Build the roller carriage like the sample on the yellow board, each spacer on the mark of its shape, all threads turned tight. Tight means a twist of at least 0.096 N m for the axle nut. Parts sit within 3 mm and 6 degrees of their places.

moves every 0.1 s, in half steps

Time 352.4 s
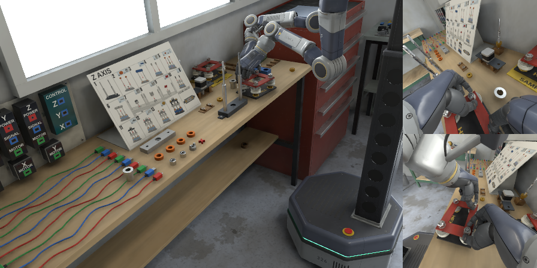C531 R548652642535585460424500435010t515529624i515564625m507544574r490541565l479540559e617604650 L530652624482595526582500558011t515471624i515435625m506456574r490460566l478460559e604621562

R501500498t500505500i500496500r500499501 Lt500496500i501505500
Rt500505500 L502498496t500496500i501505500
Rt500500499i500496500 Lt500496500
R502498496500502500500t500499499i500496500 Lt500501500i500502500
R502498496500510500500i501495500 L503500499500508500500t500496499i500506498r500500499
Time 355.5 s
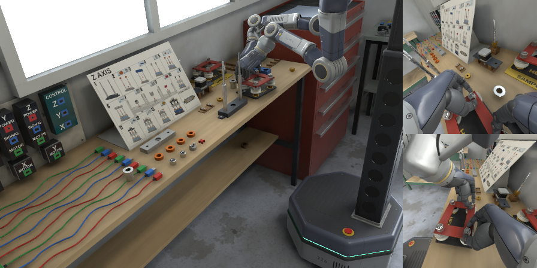C531 R548652642533585458421500439010t514528624i516563626m507544563r490541557l478541552e620607647 L530652624483595526583500556010t515471624i515435626m507456564r490458557l478459552e604622559

L503498499500480500500m500500504l500500503
Rt501500500i500501500m500501504r500500503l501499502 Lm500502505r500501505l500501503
Rm500499504r500499504l501498503 L504498497500500500500m500501507
Rm499499508r500499503l501499505 Ll500501502
Rr500499505l500499504 Lm499499504r500500502l501502503
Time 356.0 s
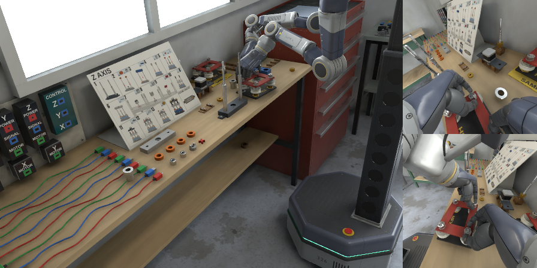C531 R548652642534585459423500436010t515528624i516565626m507543570r490540561l479539556e618604649 L531652623481595525581500559010t515471624i515435626m507457571r490460562l478460556e604621562

Rt500504501i500494500m499500506r500500505l500500505 Lt500496500i501506500m499499503r500500504l501501504
L502500496
R502498496t500505500i500494500 Lt500496500i501506500
Rt500500499i500494500r500500501 Lt500501500i500502499
R504498497500502500500t501506499i501496499 L501500498500504500500t500496499i501506498r500500499
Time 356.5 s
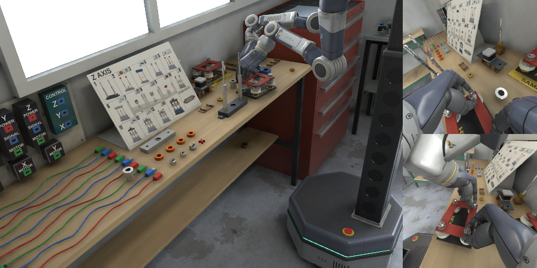C531 R548652642534585459423500437006t514529625i516559626m506543574r490540566l478539560e618604649 L530652623482595525581500559006t515469624i516439626m506456574r490460566l479461559e604621561

R503498499500512500500t501511497i501493497m500500498r500500499l501500498 L501500498500512500500t500492498i501510497m500500497r500500497l500499498
R504500500500530500500t502515496i502489495m500500497r500500497 L501498498500530500500t501489497i502512496l501500497
R507500499500560500500l501500497 L499498497500558500500m500500497r500500497l501499497
R509500500500582500500m500500497r500500497 L499500497500578500500t500489497i502512496m500500497r500500497l501499498
R512500499500590500500m500500497r500500497l501500497 L499500497500584500500m500500497l500500498
